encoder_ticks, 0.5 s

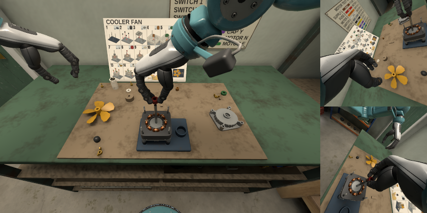R joints 149 27 -111 116 121 -40 11, 413 14 194, 0 0 -100, 34 94 0, 9, tips 14 33 124, 25 55 126, 6 57 125. L joints 83 59 -30 108 93 -96 -1, 499 285 202, 0 0 -100, -70 71 0, 35, tips 15 -22 124, 24 -72 125, 6 -72 125. Torso joints 188. Base. Head 0 48. Camera 200 0 398, 67 0 -74, 0 -100 0
3747,2351,788,3373,3422,1595,2177,9,14,33,124,25,55,126,6,57,125,2990,2721,1704,3279,3107,961,2039,35,15,-22,124,24,-72,125,6,-72,125,188,0,0,2048,2048,2595

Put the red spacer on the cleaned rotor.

3736,2346,763,3396,3381,1631,2204,0,14,40,122,23,51,125,6,54,123,2990,2720,1703,3278,3107,961,2039,35,15,-22,124,24,-72,125,6,-72,125,188,0,0,2048,2048,2595
